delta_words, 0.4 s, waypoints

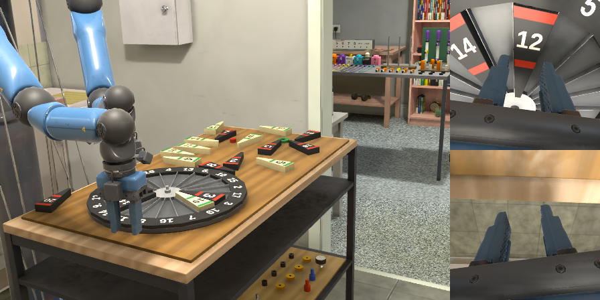R -237 496 1102, 0 100 0, 95 0 -32, 40. L -284 498 1400, 0 100 0, -9 0 100, 39. Base. Camera 569, -1 29 96, 100 5 0

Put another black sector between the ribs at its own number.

L right 0 tipaway 0 B500533500
